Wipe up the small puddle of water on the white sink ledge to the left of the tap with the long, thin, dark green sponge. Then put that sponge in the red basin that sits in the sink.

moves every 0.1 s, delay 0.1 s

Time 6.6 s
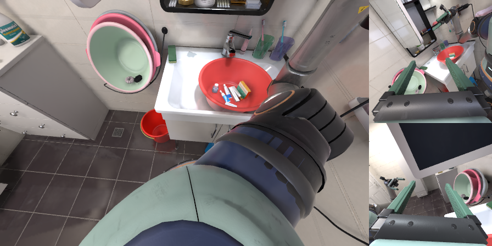C561 R511511330401507513515542589080e582577326 L434526275566507575567539437080e396589205

hold
R497505506499500497500
R493513514498500493495
R489522525497501490500
R487530534496503487500
R486535540496505485500
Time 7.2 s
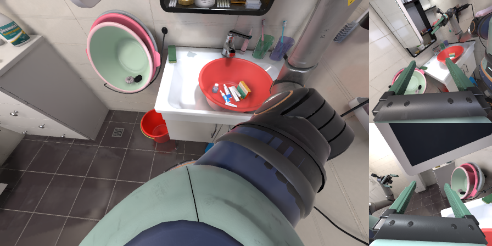C561 R506520340403522514523544587075e585575325 L434526275566507575567539437080e396589205

R487536541497507486495
R488536542498509488500
R489537544499511489497
R490536544500513490500
R491536544500514491497
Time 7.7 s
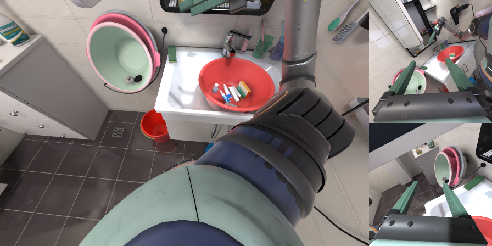C561 R500540362415544528546539580067e589570325 L434526275566507575567539437080e396589205

R492536543499515491500
R492535543499516492497
R492531538499515493500
R494524530499513495500e507466504
R497519524499511496500e502474505
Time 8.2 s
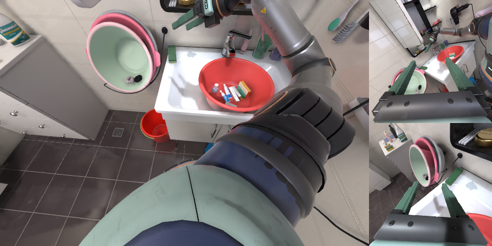C561 R495558383432556547570532563061e593556326 L434526275566507575567539437080e396589205

R498519524498511496497e488500511
R495524530497513495500e470525519
R491528533496514493500
R489529532494515491500
R489528530493515490500
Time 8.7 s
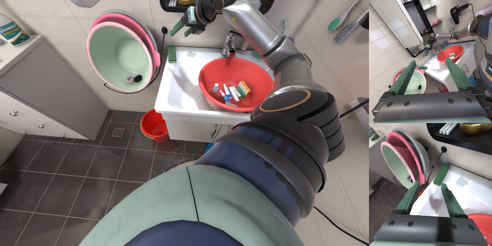C561 R491572399452568556586527543058e576564336 L434526275566507575567539437080e396589205

R488526527493514490500
R488524525492512489500
R488521522491511488500
R487520519490510487500
R487518516490508487500
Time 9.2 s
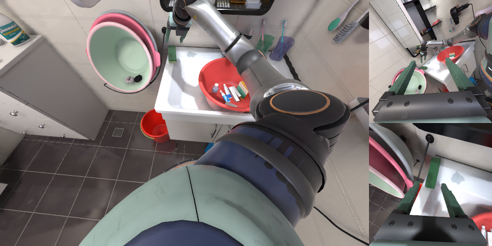C561 R484584411480584551597511519058e549565344 L434526275566507575567539437080e396589205

R488514513491507487500
R493508507494504492500
R498503502498501497500
hold
hold
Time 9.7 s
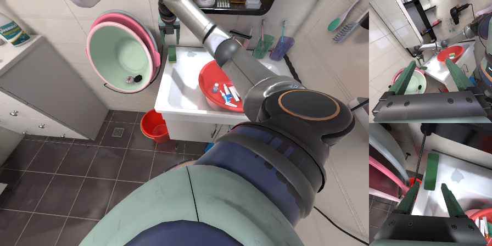C561 R481588415495590543599500513058e535559345 L434526275566507575567539437080e395589205

R500509501503501501497
R501518502507502501496
R502527506508503501500
R502532511507503501500
R500532514505501501500
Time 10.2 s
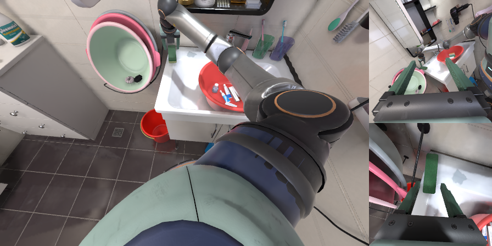C561 R481599417495585553600500509054e539566344 L434526275566507575567539437080e396589205

R499528515502500500497
R499522514500500500496
R499516511500500500497
R500509507
R500503502501500500497
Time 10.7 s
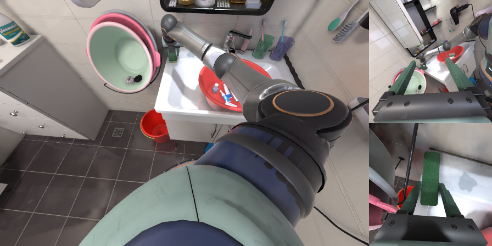C561 R481610424495584554600500509048e535568343 L434526275566507575567539437080e396589205

R500500500
R501500500500500500497
hold
R500500500500500500497
hold
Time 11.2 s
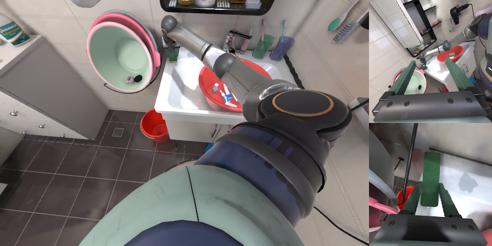C561 R481610424495584554600500509040e536569343 L434526275566507575567539437080e396589205

R500500500500500500497
hold
R500500500500500500497
R500499500
R501493497500500500497
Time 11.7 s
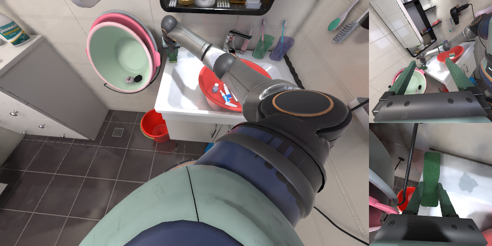C561 R481610424495584554600500509035e536568343 L434526275566507575567539437080e396589205

R501485493
R505480485500502500497
R510479477500504500500
R519488468500509500497
R525498462500514500500e530504497
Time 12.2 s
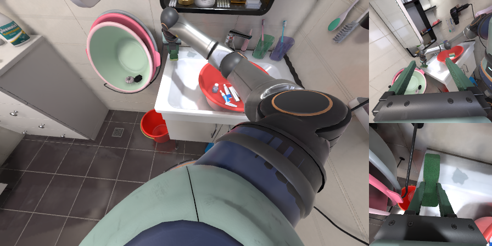C561 R486601414499583555600500502028e544569343 L434526275566507575567539437080e396589205

R519503473500511500500e521501498
R507502489e507499500
R500502498
hold
R501500500499500500500
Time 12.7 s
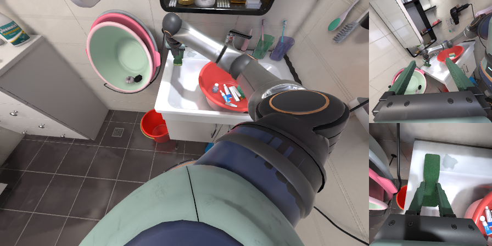C561 R490601407504583555600500493028e550569342 L434526275566507575567539437080e396589205

hold
R502504505
R504508510
R506513514
R509516518
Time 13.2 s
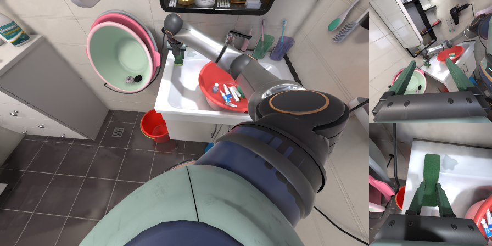C561 R492605411504584555600500492028e550570342 L434526275566507575567539437080e396589205

R510514519
R510511517
R511507513
R515505509
R521503505
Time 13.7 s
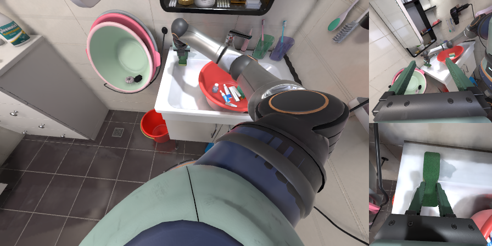C561 R498610419504584555600500493028e552570342 L434526275566507575567539437080e396589205

R525502500
R526501498
R526501498
R525501498
R525501498
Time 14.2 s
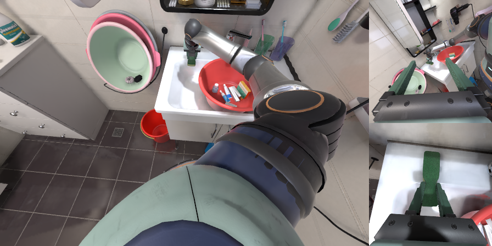C561 R512610418504583555600500493028e564569340 L434526275566507575567539437080e396589205

R519500499
R512501500
R498501500
R483501501
R475501502
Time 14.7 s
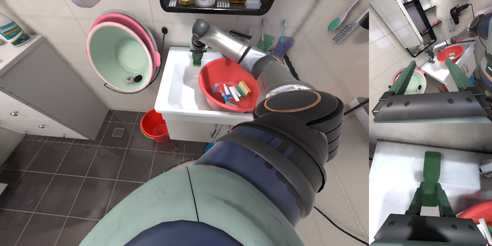C561 R513610418504584555600500493028e566568339 L434526275566507575567539437080e396589205

R473501503
R474500503
R474500501
R475500499
R477499495
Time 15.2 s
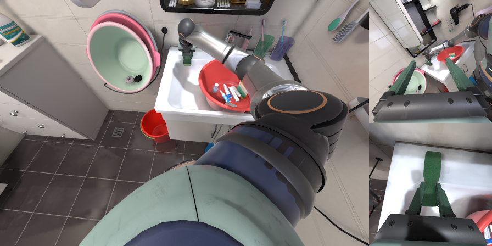C561 R499610418504584555600500493028e553570342 L434526275566507575567539437080e396589205

R483495486
R489491478
R496483472
R500476467
R503471463
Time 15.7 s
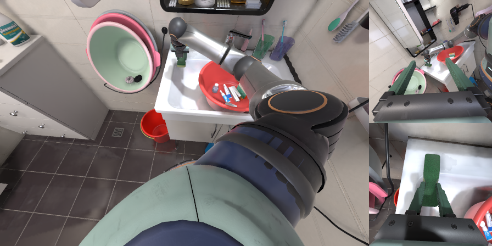C561 R495603406504583555600500493028e555569342 L434526275566507575567539437080e396589205

R503469462e514486502
R503468461e514481503
R504470463e511477504
R503481476e507483503
R502493492
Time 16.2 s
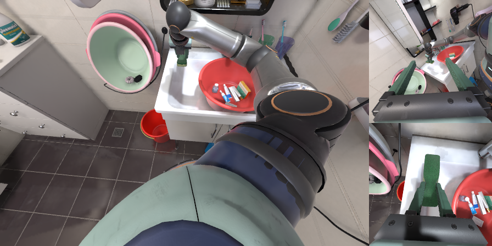C561 R497588388504583556600500493028e561561343 L434526275566507575567539437080e396589205

hold
hold
hold
hold
R510500495499504500500e507495499
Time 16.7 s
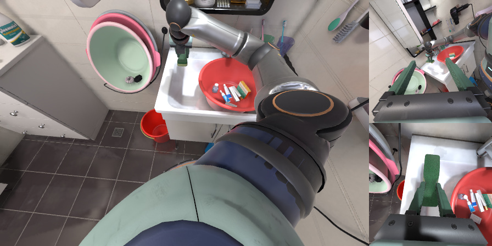C561 R497587387504583555600500493028e562560343 L434526275566507575567539437080e396589205

R521500489499509500500e515489498
R534500484500514500500
R541500480499517500500e526490492
R544501478498519501500e528487490
R545500477499520501500
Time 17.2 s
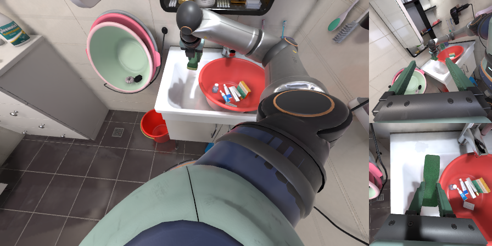C561 R518588377519584551593501463028e574555339 L434526275566507575567539437080e396589205

R544500477499519500500
R543501478498519500500
R540502479498519500500e525485486
R535504482499519500500e521485487
R531509483499518500500e518488488
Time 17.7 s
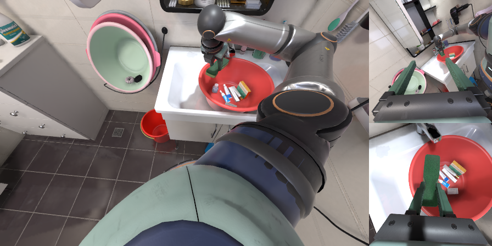C561 R539589367535585540575501434028e588548332 L434526275566507575567539437080e396589205

R529516484498516500500
R527528487499513501500
R523539489499510501500
R516546492499508501500
R510549496499507500500
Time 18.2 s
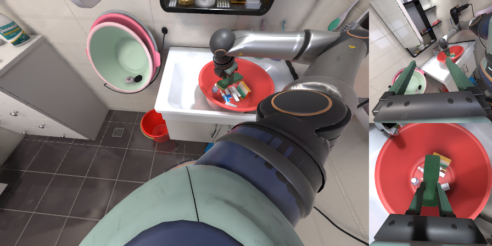C561 R550605361540586531560500420028e595545325 L434526275566507575567539437080e396589205

R507550497499507500500
R505548498499507501500
R503536499
R501524499
R500512499
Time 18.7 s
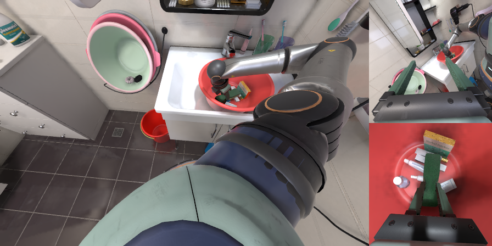C561 R553627360543587526553499415028e592550328 L434526275566507575567539437080e396589205

R500504500
hold
hold
hold
hold
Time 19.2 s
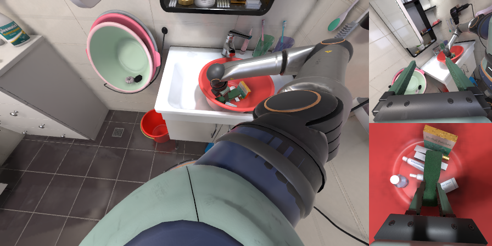C561 R553628360542587526553500415028e592550328 L434526275566507575567539437080e396589205

R500500500500501500530
hold
hold
hold
hold
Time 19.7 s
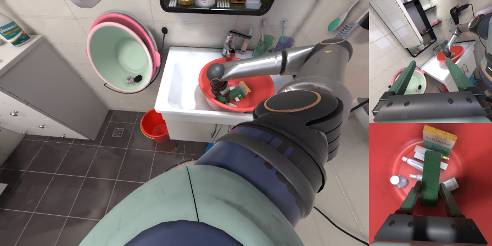C561 R553628360543587526552500415058e592550328 L434526275566507575567539437080e396589205

hold
R500499500
R498492499
R496483498
R494474497
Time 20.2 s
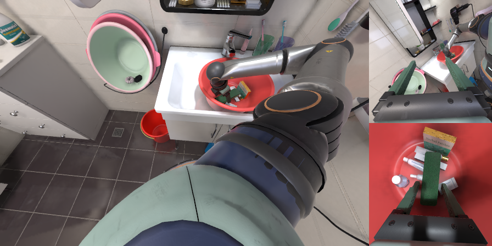C561 R551623359543587526552500415058e592549328 L434526275566507575567539437080e396589205

R492466497500500500512
R490458496499500502500
R489453496499500503517
R490455497498500502500
R490458498498500502500
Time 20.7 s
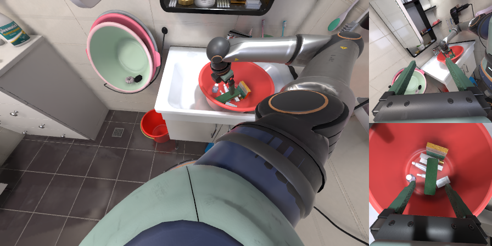C561 R546599358539589524553500415080e593546327 L434526275566507575567539437080e396589205

R492468499
R496484499
hold
hold
hold
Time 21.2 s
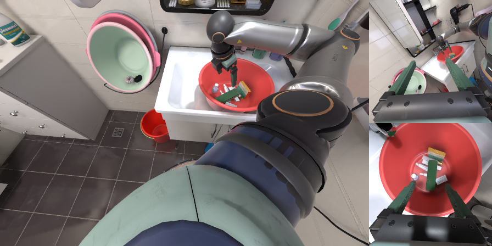C561 R545593357539589524553500415080e592546329 L434526275566507575567539437080e396589205

hold
R500500500
hold
hold
hold
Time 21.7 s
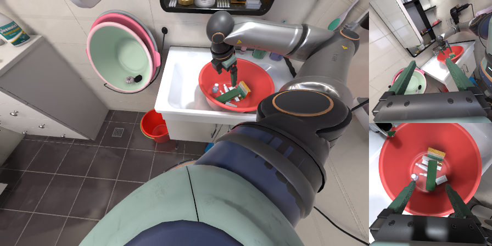C561 R545593357539589524553500415080e592546329 L434526275566507575567539437080e396589205

hold
hold
hold
hold
hold
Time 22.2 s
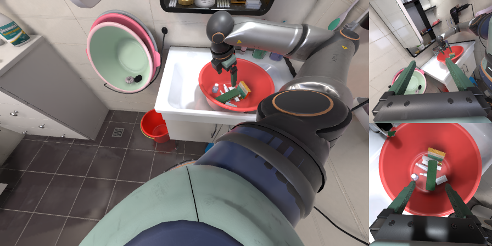C561 R545593357539589524553500415080e592546329 L434526275566507575567539437080e396589205

hold
hold
hold
hold
hold
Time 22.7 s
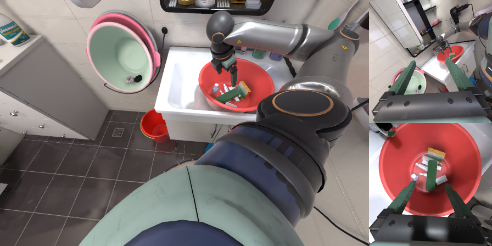C561 R545593357539589524553500415080e592546329 L434526275566507575567539437080e396589205

done
